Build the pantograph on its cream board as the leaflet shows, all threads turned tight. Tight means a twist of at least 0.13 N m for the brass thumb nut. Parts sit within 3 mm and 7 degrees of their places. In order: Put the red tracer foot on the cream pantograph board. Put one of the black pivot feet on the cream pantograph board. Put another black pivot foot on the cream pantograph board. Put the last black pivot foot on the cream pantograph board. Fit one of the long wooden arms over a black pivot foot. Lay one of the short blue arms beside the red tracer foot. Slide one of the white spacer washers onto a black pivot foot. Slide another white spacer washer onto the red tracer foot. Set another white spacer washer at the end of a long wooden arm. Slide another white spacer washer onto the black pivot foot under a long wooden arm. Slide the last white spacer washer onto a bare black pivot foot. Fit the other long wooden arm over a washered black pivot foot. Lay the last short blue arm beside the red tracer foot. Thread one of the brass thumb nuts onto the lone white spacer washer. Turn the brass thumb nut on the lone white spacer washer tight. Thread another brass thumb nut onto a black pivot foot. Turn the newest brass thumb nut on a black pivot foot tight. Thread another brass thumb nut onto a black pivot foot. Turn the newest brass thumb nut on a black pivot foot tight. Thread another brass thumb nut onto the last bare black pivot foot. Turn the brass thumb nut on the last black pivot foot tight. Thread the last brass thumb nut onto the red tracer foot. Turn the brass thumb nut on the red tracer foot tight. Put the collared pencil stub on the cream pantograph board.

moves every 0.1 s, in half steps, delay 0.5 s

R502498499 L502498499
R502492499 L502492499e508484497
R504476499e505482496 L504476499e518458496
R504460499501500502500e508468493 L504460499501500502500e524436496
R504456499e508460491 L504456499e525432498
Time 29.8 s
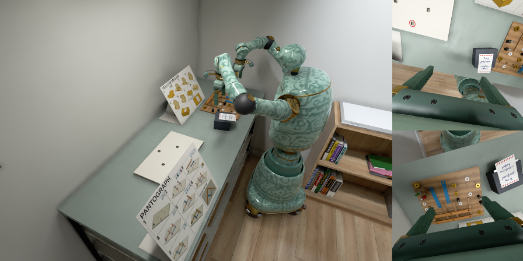C539 R574675606500600500457500410110e629620653 L534660518500600500543500590110e552625451

R502466499e506466492 L502466499e520444502
R496486501499500498500e501482496 L496484501e511464502
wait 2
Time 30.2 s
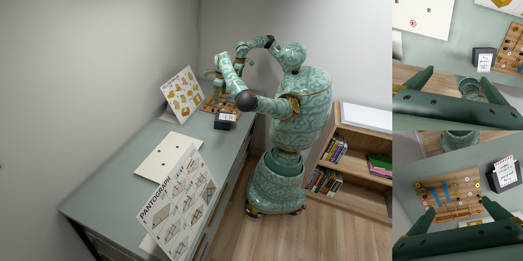C539 R574670606500600500457500410110e630617652 L534655518500600500543500590110e555617451

hold
L502496499500500500500
hold
L501500491
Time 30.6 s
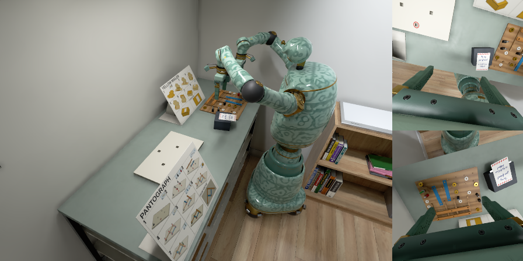C539 R574666606500600500457500410110e631612651 L534651518500600500543500590110e558609451

L502500480
L501498460
L500498439
L500498426
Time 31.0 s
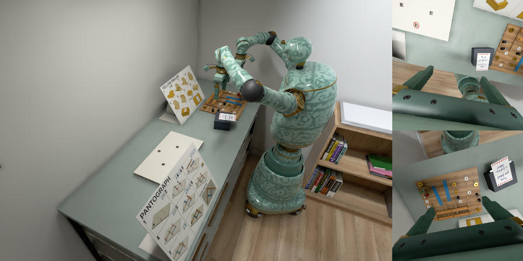C539 R574666606500600500457500410110e631612651 L534651518500600500543500590110e558609451

L500500424
L500500439
L501500460
L502498480
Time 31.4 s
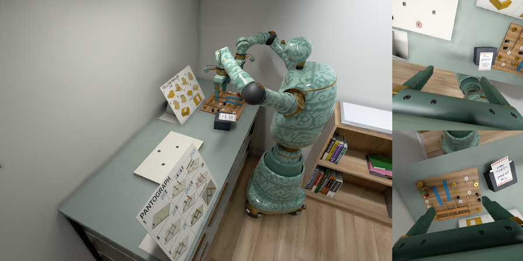C539 R574666607500600500457500410110e631612651 L534651510500600500543500590110e560611445

L502498493
hold
hold
hold
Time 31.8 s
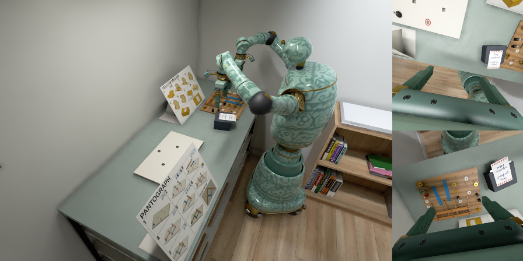C539 R574666606500600500457500410110e631612651 L534651498500600500543500590110e565616435

hold
Le504492501
L502498499
hold
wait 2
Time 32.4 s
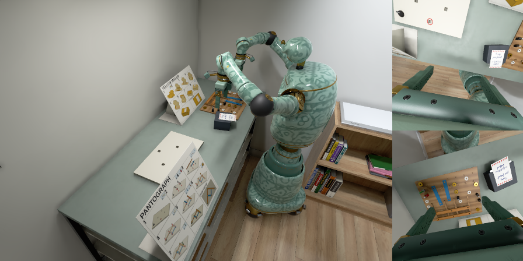C539 R574666606500600500457500410110e631612651 L534651497500600500543500590110e565616435

B500505500
B501516500
B502530500
B502541500
B502545499
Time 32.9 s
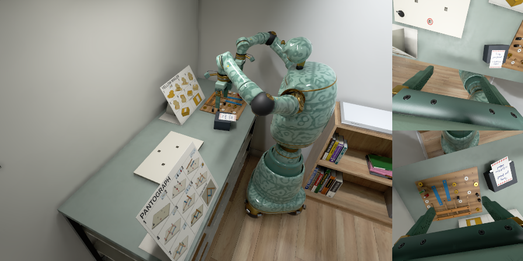C539 R574666606500600500457500410110e631612651 L534651497500600500543500590110e566615435

B502542499
L503496503 B502533499
B501520500
hold
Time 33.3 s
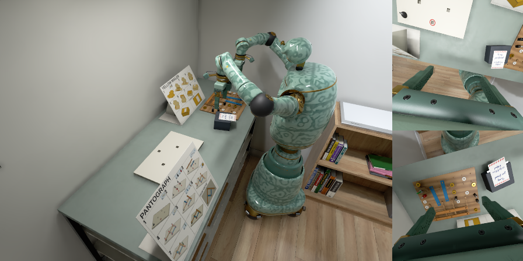C539 R570666600500600500457500410110e626612642 L530651490500600500543501590110e561615425

hold
hold
hold
hold
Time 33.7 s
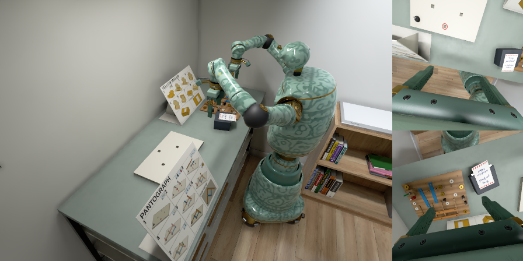C539 R562666585500600500457500410110e619612629 L522651475500600500544500590110e554615413

hold
hold
R506500513500514500460
R511500526500532500460
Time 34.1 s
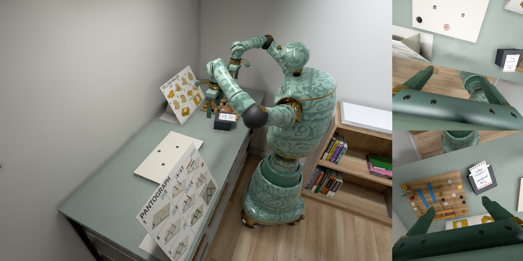C539 R562666585500600500457500410110e619612629 L522651475500600500543500590110e554615413

R521500550500560500460
R530506570500584500460
R535522583500600500500
R537540589500606500500
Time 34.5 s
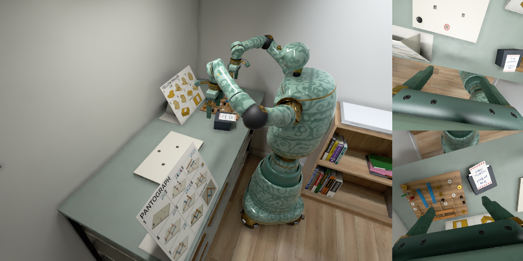C539 R562666585500600500456500410110e620612630 L522651475500600500543500590110e554615413

R537560591500610500500
R537572591500610500500
R537580591502610499500
R537582591502612499500
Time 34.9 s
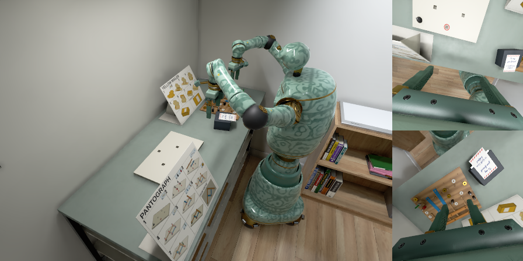C539 R566667596500600500419500441030e629616637 L522651475500600500543500590110e554615413

R537582591500612500500
R538582593500612500500
R535582591502610499500
R535582591502610499500
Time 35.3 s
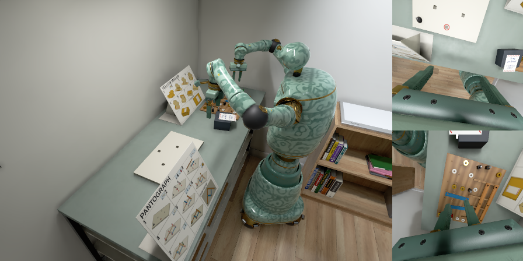C539 R574680615500600499401500516030e643627645 L522651475500600500543500590110e554615413

R534576586500604500500
R533568578500596500500
R524550559502574499500
R515530537502546499500
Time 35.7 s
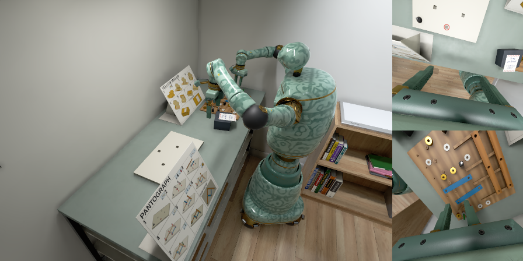C539 R582698635500600499444500583030e654639648 L522651475500600500543500590110e554615413

R506512517501522502500
hold
R500498500
hold
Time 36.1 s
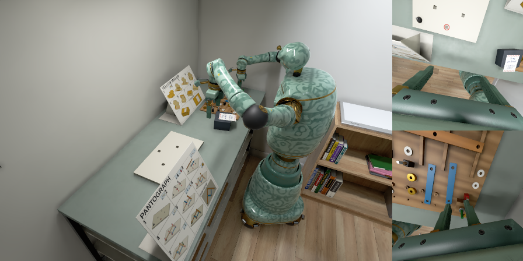C539 R589713652501600499513501599030e660645649 L522651475500600500543500590110e554615413

hold
hold
hold
R499498498
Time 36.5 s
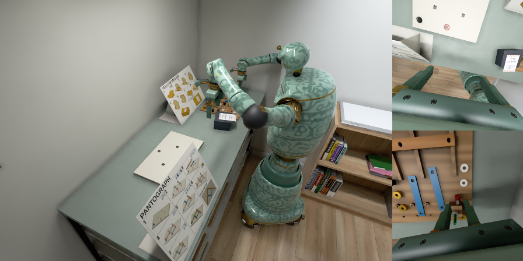C539 R590716655500600499527501596030e661646649 L522651475500600500543500590110e554615413

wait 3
R502504499502502499500
R502512499502506499500
R502526499500510500500
R504536499500514500500
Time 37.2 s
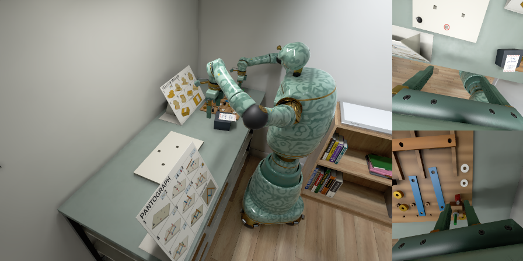C539 R590716655500600500527500596030e661646649 L522651475500600500543500590110e554615413

R504540499500512500500e494504500
R502538499502506499500e487506500
R500528500
R502520499
R500508500
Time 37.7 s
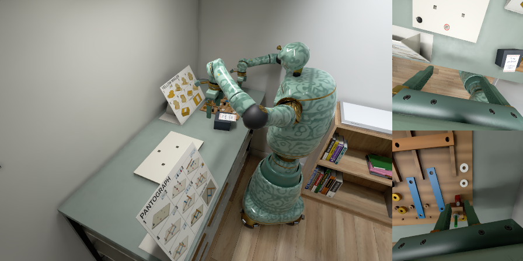C539 R590720655500600500532500595030e661648649 L522651475500600500543500590110e554615413

hold
hold
R502498499500502500470
hold
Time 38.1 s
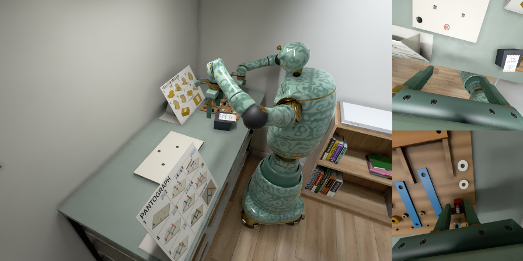C539 R591727655501600501536499593030e659649649 L522651475500600500543500590110e554615413

hold
hold
hold
hold
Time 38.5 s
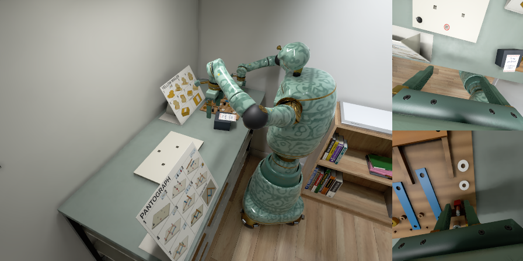C539 R591728655501600501536499593028e659649649 L522651475500600500543500590110e554615413

hold
hold
hold
R503500501
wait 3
R499486496500498500500
R495466491
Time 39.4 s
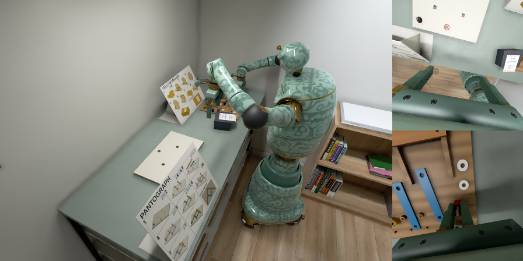C539 R591728655501600501536499593015e659649649 L522651475500600500543500590110e554615413

R487436479500496500500
R478414465500492500500
R468400450500488500500
R462394439499488498500
R462394437499488498500
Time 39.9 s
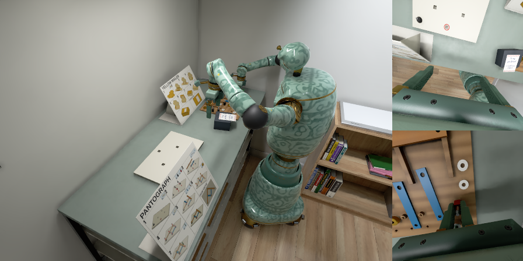C539 R590725654500600501536499593015e660648649 L522651475500600500543500590110e554615413

R460394438498486501500
R459394436498486501500e452446489
R459392436499486498500
R460394438499486498500
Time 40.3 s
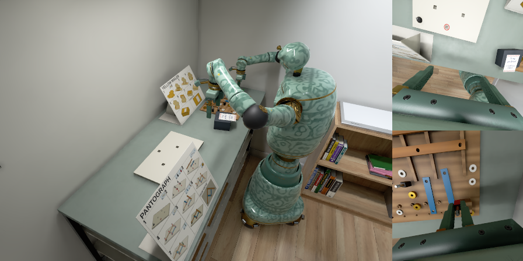C539 R584705645500600501529499596015e656642649 L522651475500600500543500590110e554615413

R461396435500486500500
R462398439500488500500
R467404446500488500500
R474428460498490501500
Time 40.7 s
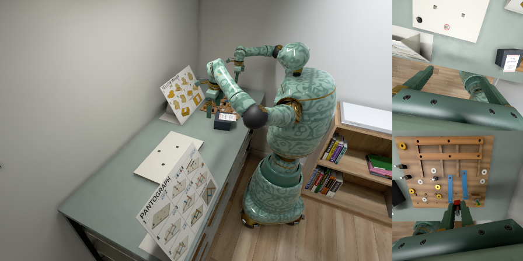C539 R575683632500600501520499598015e646631646 L522651475500600500543500590110e554615413

R485454474
R494480489500498500500
R499492496
hold
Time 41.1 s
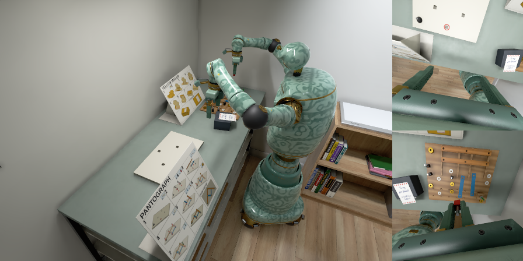C539 R567662620501600501510499599015e635619640 L522651475500600500543500590110e554615413

hold
hold
B501505500
B501512500
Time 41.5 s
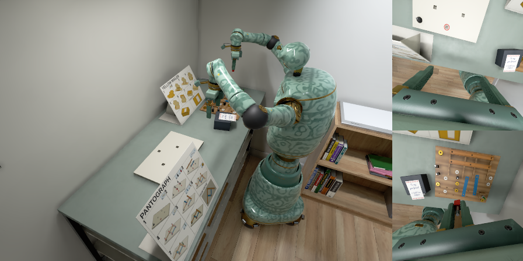C539 R565655616501600501508499600015e632615638 L522651475500600500543500590110e554615413

B502522500
B503531501
B505539501
B505546500
B506552500
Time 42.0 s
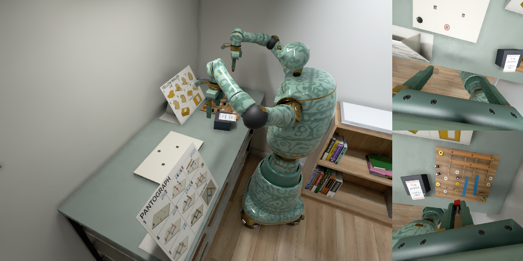C539 R564656615500600501508499600015e631615636 L521651474500600500543500590110e553615411

B506557500
B506560501
B506563501
B507564501
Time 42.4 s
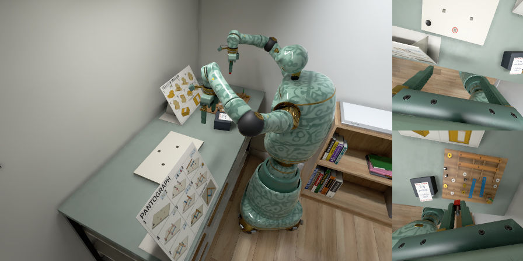C539 R555655601501600501507499600015e623615623 L513651460500600500543500590110e545615398

B507563501
R500500500 B507561501
B506559500
B506555500
